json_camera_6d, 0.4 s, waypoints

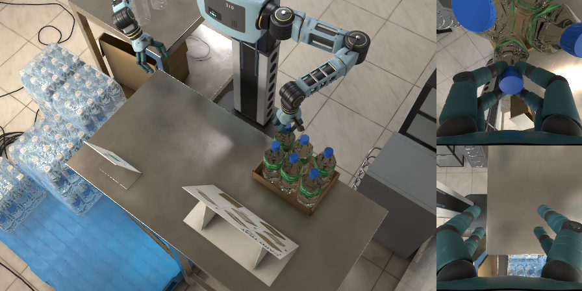R -252 -341 1991, 50 68 54, -60 72 -34, 79, tips 19 -48 131, 19 48 131, -19 48 131, -19 -48 131. L 257 -69 1818, 5 46 89, -91 39 -16, 8, tips 19 15 128, 19 -9 127, -19 -5 125, -19 10 126. Base. Camera 1840, -5 -47 -88
{"right": {"position": [-0.252, -0.341, 1.991], "rotation": [0.622, 0.151, -0.768, -0.601, 0.721, -0.345], "gripper": 0.079, "thumb": [0.019, -0.048, 0.131], "index": [0.019, 0.048, 0.131], "middle": [-0.019, 0.048, 0.131], "ring": [-0.019, -0.048, 0.131]}, "left": {"position": [0.257, -0.069, 1.818], "rotation": [0.420, 0.797, -0.434, -0.906, 0.393, -0.157], "gripper": 0.008, "thumb": [0.019, 0.015, 0.128], "index": [0.019, -0.009, 0.127], "middle": [-0.019, -0.005, 0.125], "ring": [-0.019, 0.010, 0.126]}, "base": [0.000, 0.000, 0.000]}

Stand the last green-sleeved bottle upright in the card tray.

{"right": {"position": [-0.253, -0.341, 1.991], "rotation": [0.621, 0.151, -0.769, -0.601, 0.722, -0.343], "gripper": 0.079, "thumb": [0.019, -0.048, 0.131], "index": [0.019, 0.048, 0.131], "middle": [-0.019, 0.048, 0.131], "ring": [-0.019, -0.048, 0.131]}, "left": {"position": [0.256, -0.070, 1.819], "rotation": [0.424, 0.791, -0.440, -0.904, 0.402, -0.147], "gripper": 0.039, "thumb": [0.019, 0.029, 0.132], "index": [0.019, -0.028, 0.132], "middle": [-0.019, -0.027, 0.132], "ring": [-0.019, 0.028, 0.132]}, "base": [0.000, 0.000, 0.000]}
